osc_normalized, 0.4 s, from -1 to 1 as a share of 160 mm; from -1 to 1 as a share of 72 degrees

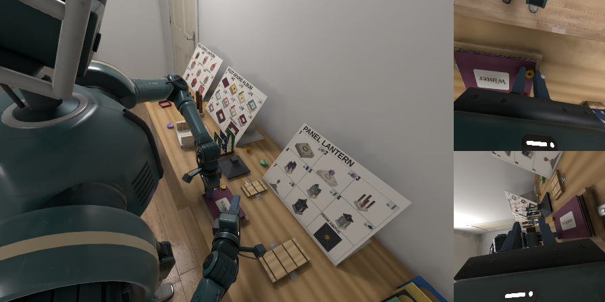R 360 -7 170, 56 81 -19, 3 -25 -97, 36. L 319 154 50, 0 1 -100, -4 100 1, 17. Base. Camera 164 -336 714, 31 69 -66, 93 -35 7

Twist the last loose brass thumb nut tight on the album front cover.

[0.000, 0.000, 0.000, 0.000, 0.000, 0.000, 0.34, 0.002, -0.001, -0.001, -0.004, 0.009, -0.654, 0.84, 0.000, 0.000, 0.000]
